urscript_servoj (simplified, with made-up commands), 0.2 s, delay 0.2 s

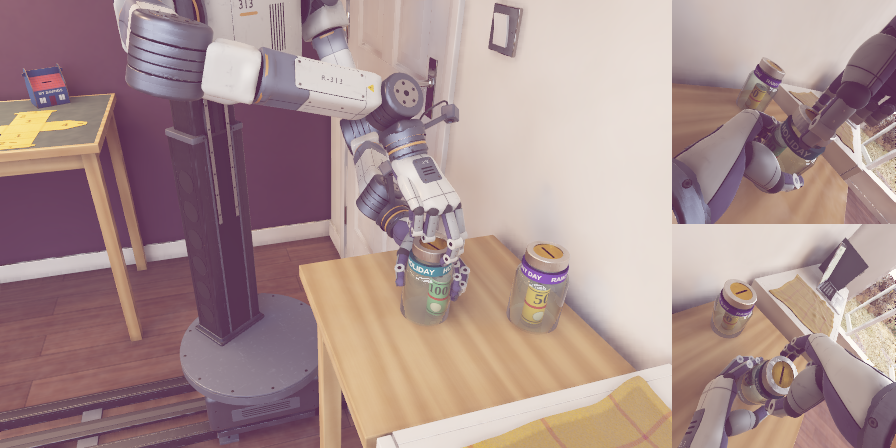R joints 91 32 -107 93 52 -73 94, 636 -154 137, 0 -1 -100, 93 -36 0, 69, tips 15 4 124, 24 89 126, 6 89 126, -10 40 66, -22 39 59. L joints 28 -1 -52 71 -37 -29 140, 637 -155 63, 44 -84 -31, -89 -46 -1, 73, tips 16 -4 125, 20 -93 127, 4 -92 126, -13 -91 122, -27 -91 109. Torso joints 720. Camera 941 -765 557, -54 67 -50, 78 63 0
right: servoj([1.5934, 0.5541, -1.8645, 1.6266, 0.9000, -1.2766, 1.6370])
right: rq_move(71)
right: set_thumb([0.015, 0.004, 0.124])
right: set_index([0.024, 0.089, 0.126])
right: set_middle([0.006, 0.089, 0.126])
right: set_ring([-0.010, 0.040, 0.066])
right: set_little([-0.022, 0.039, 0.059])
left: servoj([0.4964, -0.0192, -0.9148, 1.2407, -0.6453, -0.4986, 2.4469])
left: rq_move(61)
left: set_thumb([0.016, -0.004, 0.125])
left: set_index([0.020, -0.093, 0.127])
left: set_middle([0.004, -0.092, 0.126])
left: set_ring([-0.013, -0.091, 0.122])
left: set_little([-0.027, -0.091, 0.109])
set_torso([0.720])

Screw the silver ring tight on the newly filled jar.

right: servoj([1.6439, 0.7038, -1.9376, 1.6240, 1.1417, -0.7365, 0.8044])
right: set_thumb([0.015, 0.005, 0.124])
right: set_index([0.023, 0.089, 0.126])
right: set_ring([-0.010, 0.040, 0.065])
right: set_little([-0.021, 0.039, 0.060])
left: servoj([0.4965, -0.0189, -0.9138, 1.2392, -0.6438, -0.4967, 2.4484])
left: rq_move(101)
left: set_thumb([0.017, -0.050, 0.116])
left: set_index([0.020, -0.078, 0.128])
left: set_middle([0.004, -0.074, 0.123])
left: set_ring([-0.012, -0.083, 0.122])
left: set_little([-0.028, -0.093, 0.109])
